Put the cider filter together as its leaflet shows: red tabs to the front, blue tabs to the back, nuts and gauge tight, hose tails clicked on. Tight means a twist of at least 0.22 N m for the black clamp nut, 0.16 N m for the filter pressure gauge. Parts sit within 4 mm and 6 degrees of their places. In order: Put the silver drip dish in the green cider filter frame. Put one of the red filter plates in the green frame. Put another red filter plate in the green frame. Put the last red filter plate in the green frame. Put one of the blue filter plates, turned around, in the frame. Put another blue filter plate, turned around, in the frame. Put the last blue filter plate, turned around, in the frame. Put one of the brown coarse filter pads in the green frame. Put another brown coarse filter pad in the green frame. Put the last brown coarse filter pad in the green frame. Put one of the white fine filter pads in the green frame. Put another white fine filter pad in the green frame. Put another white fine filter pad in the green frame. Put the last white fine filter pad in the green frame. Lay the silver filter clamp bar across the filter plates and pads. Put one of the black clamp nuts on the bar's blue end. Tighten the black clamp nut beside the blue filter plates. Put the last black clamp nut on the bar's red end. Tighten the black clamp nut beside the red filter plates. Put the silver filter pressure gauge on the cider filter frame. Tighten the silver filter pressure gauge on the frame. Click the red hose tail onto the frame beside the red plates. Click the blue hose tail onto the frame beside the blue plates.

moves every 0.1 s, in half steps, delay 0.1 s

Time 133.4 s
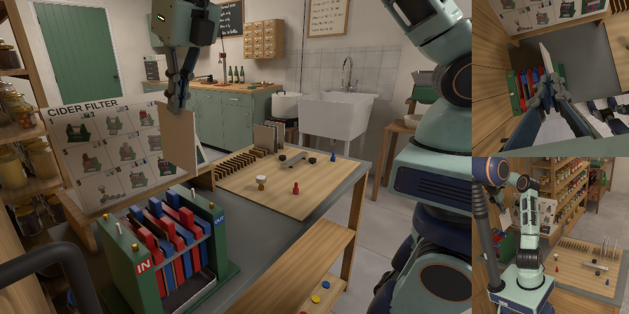C522 R469523368472592526565498576003e560451398

R475524412
R483538446
R492544479
R499530497
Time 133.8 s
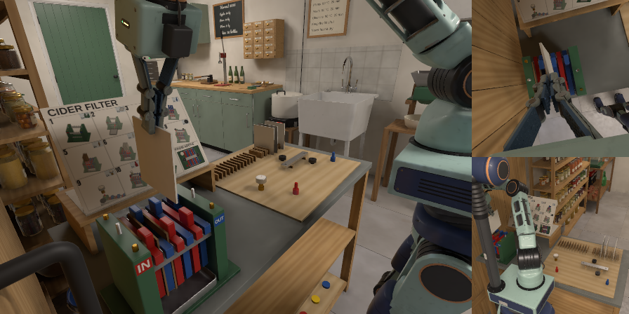C522 R465529353470592527565499576003e553457390

R500510500
R500500500
hold
R500500500502500501500
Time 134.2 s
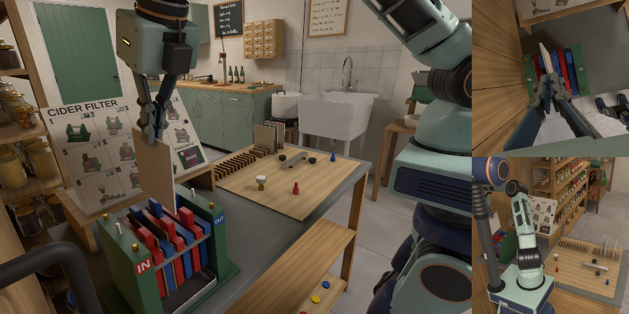C522 R465532353470592526565499576003e553457390

R501500503
R501504503
R501510503
R500518500
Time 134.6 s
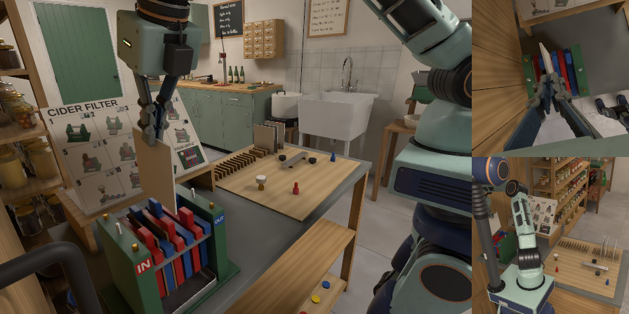C522 R465532353470591527565499576003e553457390

R498524499
R499528497
R497526497500504500500
R497522495500510500500
